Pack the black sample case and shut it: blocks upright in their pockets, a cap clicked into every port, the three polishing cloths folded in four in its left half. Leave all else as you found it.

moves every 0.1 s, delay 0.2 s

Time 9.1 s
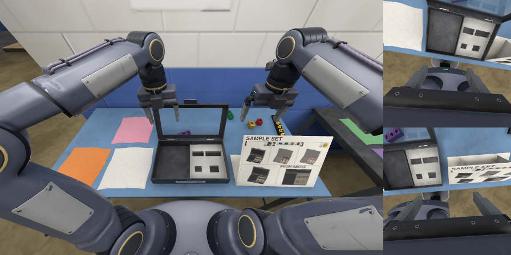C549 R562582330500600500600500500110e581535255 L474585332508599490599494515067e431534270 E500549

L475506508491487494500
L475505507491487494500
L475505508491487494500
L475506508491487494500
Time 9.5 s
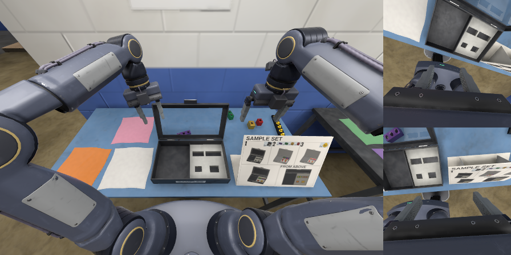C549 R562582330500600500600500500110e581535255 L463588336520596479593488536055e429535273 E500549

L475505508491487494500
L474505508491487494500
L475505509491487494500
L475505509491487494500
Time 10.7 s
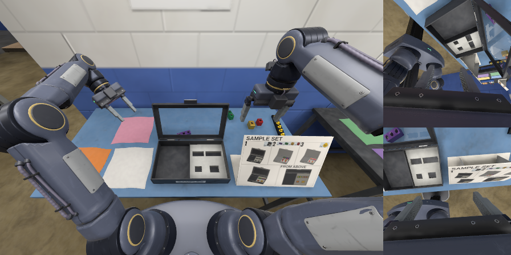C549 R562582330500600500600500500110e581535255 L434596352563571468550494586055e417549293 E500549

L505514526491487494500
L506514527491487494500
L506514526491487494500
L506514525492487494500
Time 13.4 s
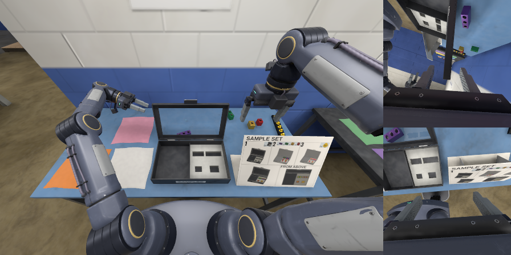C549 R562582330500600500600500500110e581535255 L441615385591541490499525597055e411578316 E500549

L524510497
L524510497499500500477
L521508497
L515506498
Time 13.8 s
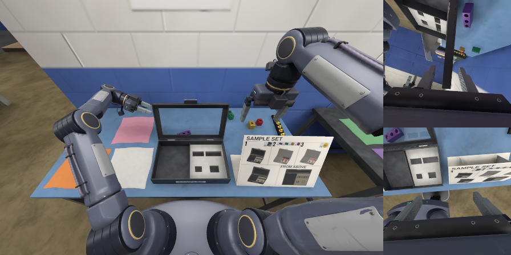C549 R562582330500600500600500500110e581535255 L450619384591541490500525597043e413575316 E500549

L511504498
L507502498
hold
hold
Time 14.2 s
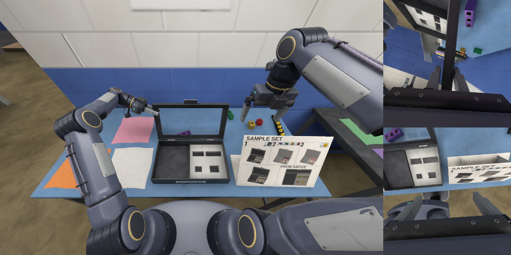C549 R562582330500600500600500500110e581535255 L456622383591541489500526597027e414574316 E500549

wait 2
L500500498
L500499497501500500500
L500498496502500500500
L500497494503500500500
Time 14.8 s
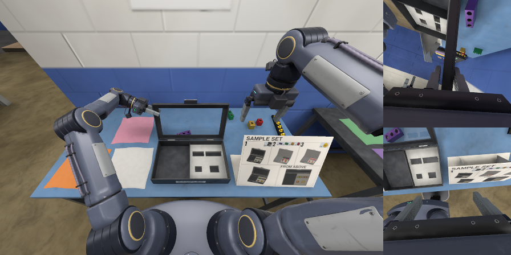C549 R562582330500600500600500500110e581535255 L456622383591541490500526597027e414573315 E500549

L501498493503500500500
L501498493504500500500
L500498493504500500500
L500497494503500500500
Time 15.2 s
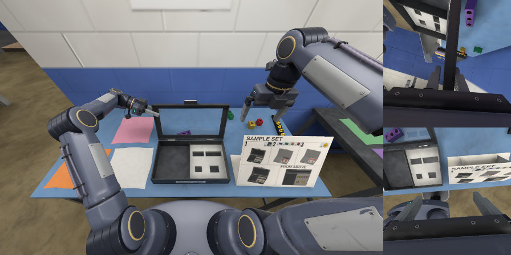C549 R562582330500600500600500500110e581535255 L457622381591541492499521598027e413570313 E500549

L500497494503500500500
L500498493503500500500
L500498493503500501500
L500498494503500501500
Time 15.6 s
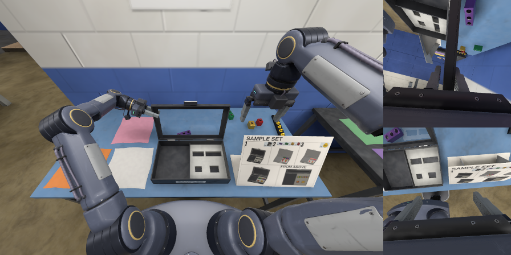C549 R562582330500600500600500500110e581535255 L457621378591541494499516599027e412567310 E500549

L500498494503500500500
L500498493504500500500
L500498493504500500500
L500498493503500500500
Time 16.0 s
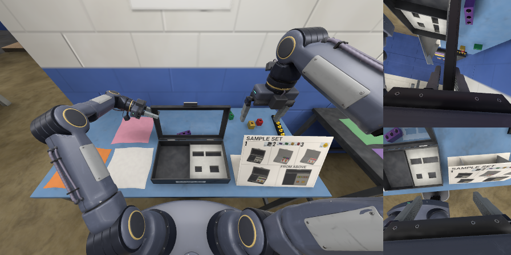C549 R562582330500600500600500500110e581535255 L457620376591542496499511599027e412564307 E500549

L500499494503500500500
L500499494503500500500
L500499493503500500500
L500499493503500500500
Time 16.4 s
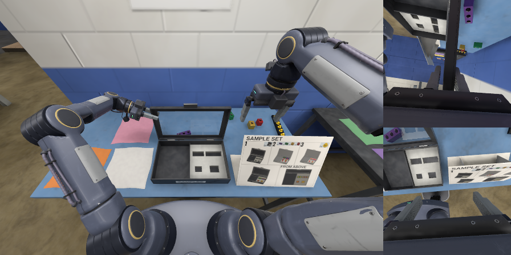C549 R562582330500600500600500500110e581535255 L456620374591542498499506600027e411562305 E500549

hold
L501499497
hold
hold
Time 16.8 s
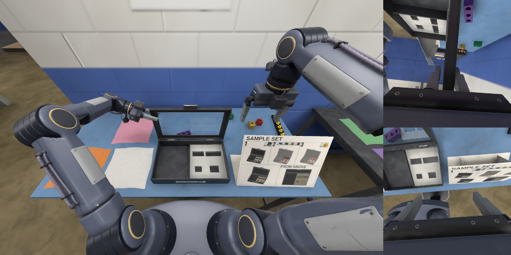C549 R562582330500600500600500500110e581535255 L457620373591542499499504600027e410561303 E500549

R498500500500501500460 L500499496502500500500
R495500502500502500460 L500498493504500500500
R491501505500504500460 L500498491505500500500
R488501508500506500500 L500499491505500500500
R484502511500508500500 L500499490506500500500
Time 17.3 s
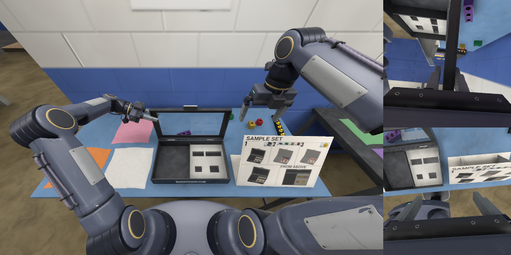C549 R559582332500600500600500496110e581535257 L456620371591542501499499600027e410559300 E500549

R481502512500510500462 L500499489506500500500
R478502513501511500500 L501499487506500500500
R478502514501511500500 L501500487507500501500
R478503515500511500500 L500500486507500501500
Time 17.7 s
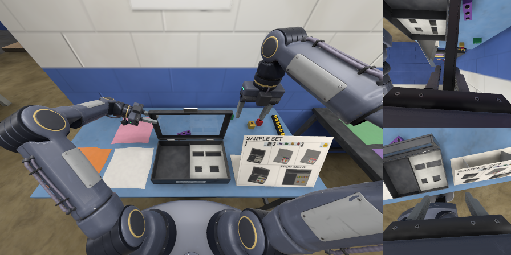C549 R553583336500600499599500484070e580536265 L457620367591542504499492600027e409556296 E500549

R478503515500511501500 L500501487507500500500
R477503515501511501500 L500501486508501500500
R477502515501511500500 L500501485509501500500
R478502515500511500500 L500502485509500500500
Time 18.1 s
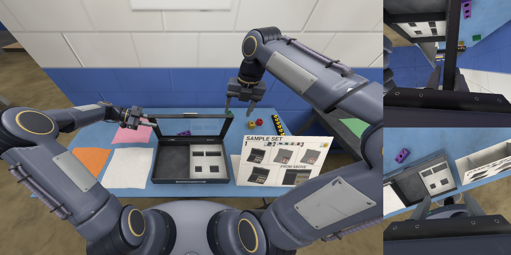C549 R543585343500600500595500468070e578538276 L457620362590542509499481598027e408552290 E500549

R478503515500511500500 L500503485508500500500
R478503515500511500500 L501503485509500500500
R477502515501511500500 L501504484509500500500
R478502514501511500500 L501504484509500500500
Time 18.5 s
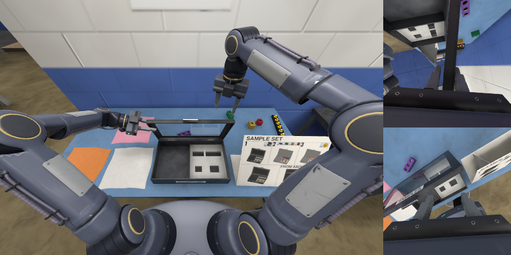C549 R533586351500600499588499452060e572540286 L457622356591540514499468595027e407550284 E500549

R478503514501511501500 L501504484509500500500
R478503515500511501500 L500505485509500500500
R478503515500511500500 L500506485510500500500
R478504515500510500500 L500506485509500500500
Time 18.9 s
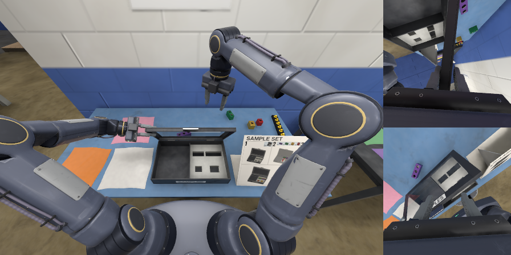C549 R523587357500600500579500438060e565542294 L457624349591538520499455589027e407548280 E500549

R478506516501510500500 L501506485509500501500
R479510517501511500500 L501507486509501501500
R480514516501511500500 L501507487509501500500
R481519517500509500500 L501508487508500500500
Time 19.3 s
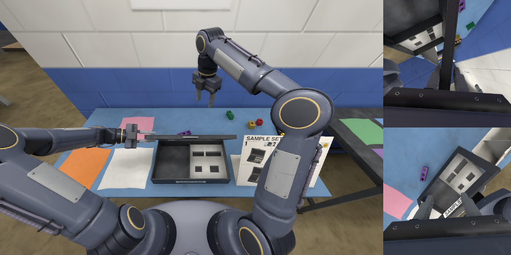C549 R513590365500600500568500427060e555547302 L457627343590535525499443582027e406548276 E500549

R482523518500509500500 L501508488508500500500
R482527518501509501500 L501508488508500500500
R482528518501509501500 L501507489508500500500
R483528518500509500500 L501507490508500500500
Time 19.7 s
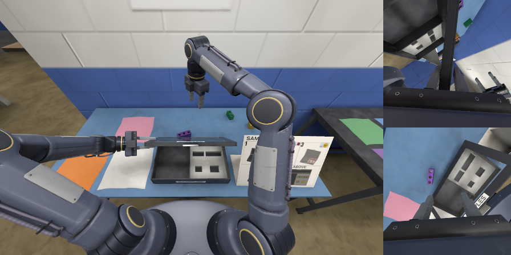C549 R504599373501600499556499417060e547553310 L457631338590531529499433574027e404549275 E500549

R483528519500509500500 L501507490507500500500
R483528519501508500500 L501507491506500500500
R484528517501508500500 L501506492506500501500
R486529515501508500500 L501506493505500501500
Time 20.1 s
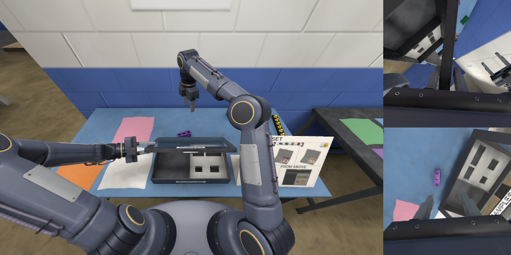C549 R496611381500600499544499410060e538563317 L457634334590527533499425566027e401551275 E500549

R488531513500507501500 L502506493505501500500
R491533510500505501500 L501505494505501500500
R495535507501503500500e497518511 L501504495504500500500
R498537503501502500500 L501502496
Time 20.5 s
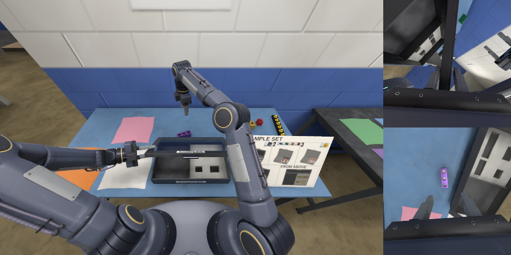C549 R490625388500600499534499406060e531573322 L457637331591525534500420560027e399553276 E500549

R499537501
R501537500
R501538499
R501537498
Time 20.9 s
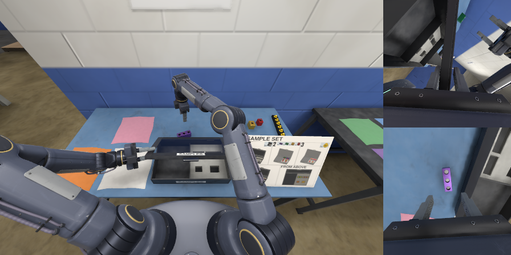C549 R489641390500600500532500405060e533578325 L457638330590524535499418558027e398553276 E500549

R501535498
R501529499
R501524499
R501517499
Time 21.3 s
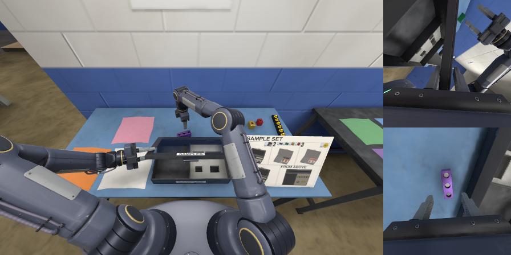C549 R489657390500600500532500405060e533582327 L457638330590524535499418558027e398553276 E500549

R501510499
hold
hold
R501499499
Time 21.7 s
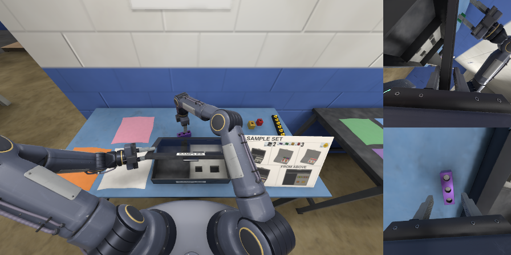C549 R489664390500600500532500405060e533584328 L457638330590524535499418558027e398553276 E500549

hold
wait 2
R502498498
hold
hold
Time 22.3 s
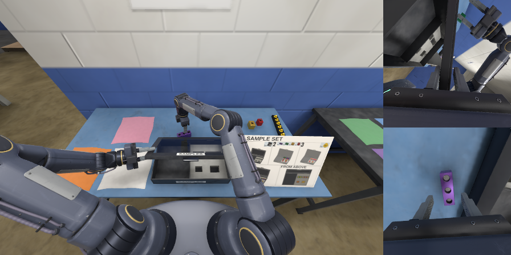C549 R489664390500600500532500405060e533584328 L457638330591524535499418558027e398553276 E500549

hold
R501503498500500500491
R500508498500499500500
R500515498
R500519498500498500500
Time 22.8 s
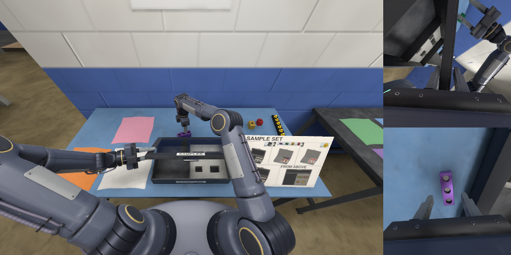C549 R489665389500600500532500405060e533584328 L457638330590524535499418558027e398553276 E500549

R500521498
R499520498
R500517499
R501514499
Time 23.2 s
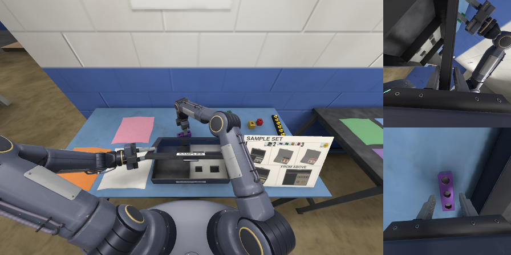C549 R488673389500600500534500406051e532589329 L457638330590524535499418558027e398553276 E500549

R501510499
R501506499
hold
R501500499
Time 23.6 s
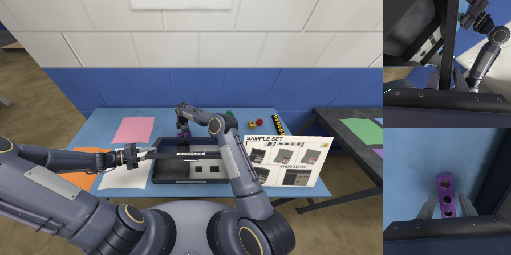C549 R488679389500600500534500406051e531592330 L457638330590524535499418558027e398553276 E500549

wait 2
R501499499500500500460
R501499499500500500460
R501499499500500500460
hold
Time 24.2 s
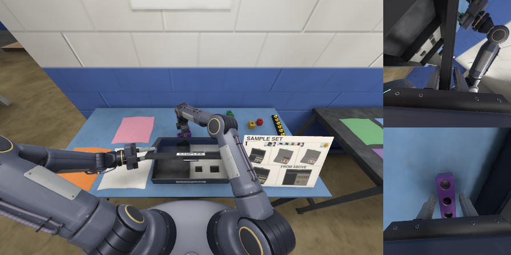C549 R488680389500600500534500406051e531592330 L457638330590524535499418558027e398553276 E500549

R501499499500500500460
hold
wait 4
R501495499
R501490499e503498500
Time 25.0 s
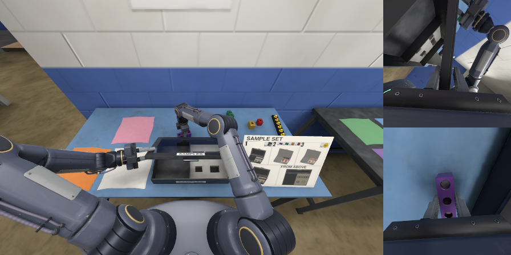C549 R488679389500600500534499406032e531592330 L457638330590524535499418558027e398553276 E500549

R501483499
R501477498
R501468499
R501462499
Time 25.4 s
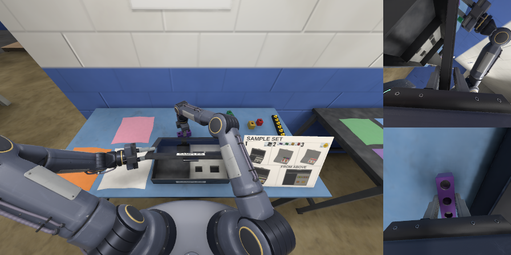C549 R488674389500600500534499406032e532589329 L457638330590524535499418558027e398553276 E500549

R502459498
R503458497
R505457497
R505456496
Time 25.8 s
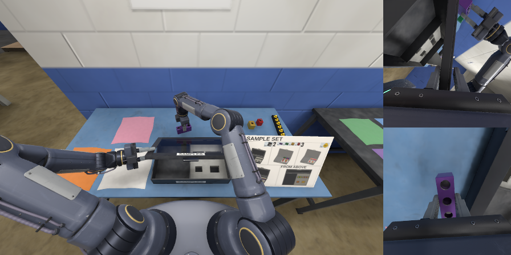C549 R489655389500600500534500406032e533581327 L457638330590524535499418558027e398553276 E500549

R506454496
R507455495
R509456494e507486493
R510456492
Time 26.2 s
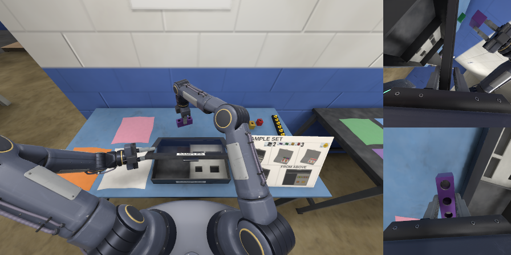C549 R491639387500600500534500406032e535573323 L457638330590524535499418558027e398553276 E500549

R514460489500501500500 L501497501499500500500
R517463485500502501500 L501494503497500500500
R521468481500503500500 L502493505495500501500
R525470478500503500500 L502492505494500500500
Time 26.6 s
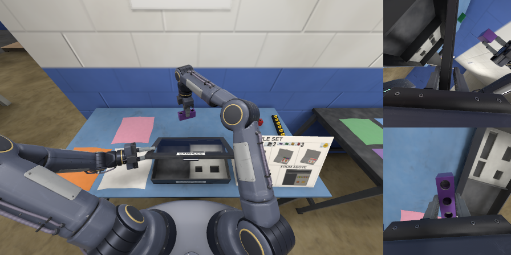C549 R496622383500600500533500406032e541564318 L457637331591525535499419559027e399553276 E500549

R528473475500504500500 L501491506494500500500
R530475473500504500500 L501491507494500500500
R530476473500504500500 L501491507493500500500
R530476473500505500500 L501491508493500500500
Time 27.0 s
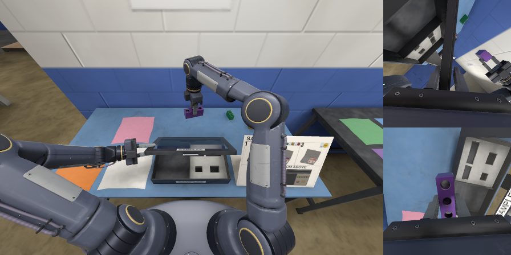C549 R507610373500600500528500404032e552552308 L457634334591528532500425566027e402550275 E500549

R530477474499505500500 L501491509493500500500
R530476473500504500500 L501491510492500500500
R530477473500504500500 L500491510491500500500
R528478473500505500500 L500490511491500500500
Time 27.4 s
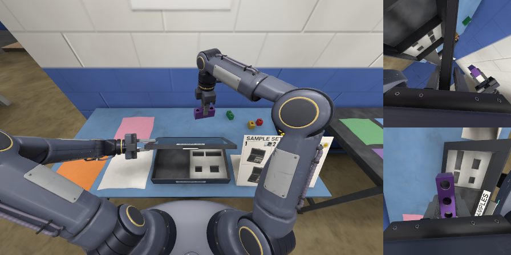C549 R520601362500600500521500402032e562543296 L457630338591531528500433575027e404548276 E500549

R524481475499505500500 L500490512491500500500
R521484476499504500500 L501491513491499500500
R516489478500504500500 L501492513491499500500
R511494479500504500500 L501492513491500500500
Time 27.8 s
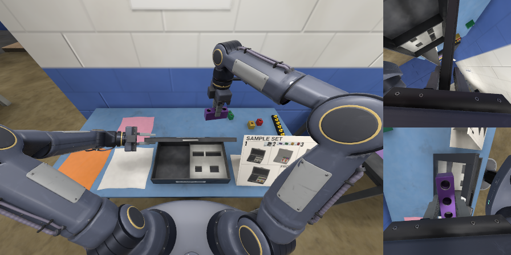C549 R530593351500600500515500401032e570538284 L457627344591535524499445583027e406548277 E500549

R507497481500503500500 L500492514490500500500
R505499481500503500500 L500492515490500500500
R504500481500503500500 L500493515490500500500
R503500481500503500500 L501494515490500500500
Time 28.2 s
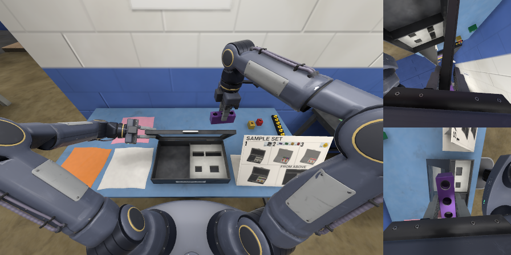C549 R534592343500600500509500400032e573536275 L457623350591538518499458591027e407549281 E500549

R503500481500503500500 L501494516490500500500
R504501482500503500500 L501495516490500500500
R504503484500503500500 L500496515490500500500
R503506485500503500500 L500496516490500500500
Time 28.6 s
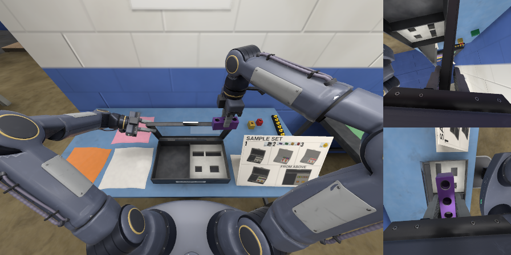C549 R535593336500600500505500400032e576535268 L457621358591541512500472596027e408551287 E500549

R502512488500502500500 L500496516490500500500
R502517493500502500500 L501497515491500500500
R502522497 L501498515491499500500
R501527499 L501499515490499500500
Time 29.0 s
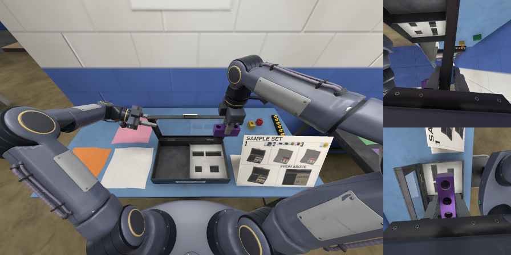C549 R536600331500600500501500400032e577535264 L457620366591542505500489599027e409555294 E500549

R501530501 L500500514491500500500
R501531503 L500500514492500500500
R500531503 L501500513492500500500
R500531503 L501501512492500500500
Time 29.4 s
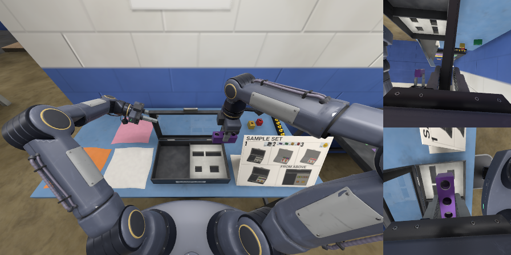C549 R536612332500600500501500400032e576535267 L456620372591542500499501600027e410560302 E500549

R501531505 L500501512492500500500
R501530507e499505521 L500501511493500500500
R500529509 L501501510494500500500
R500529510500500500500 L501501510494500500500
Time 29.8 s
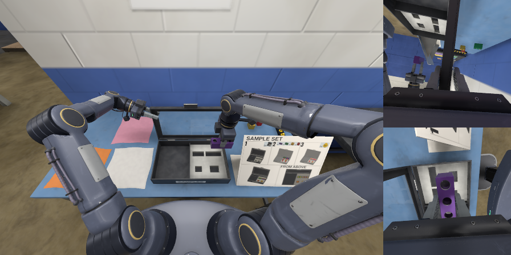C549 R536626335500600500501500400032e575536274 L456621377591542495500513599027e412565308 E500549

R501528512 L501501508494500500500
R501527513 L501502507494500500500
R500527513 L501502507495499500500
R500528514 L500501506496499500500
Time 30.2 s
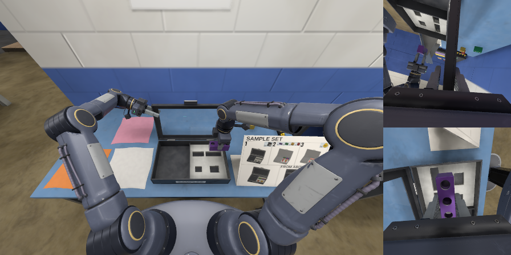C549 R536640340500600500501500400032e573540285 L457622382590542491500522597027e414571314 E500549

R500527514 L500500502498500500500
R500525513
R501521510
R501517508
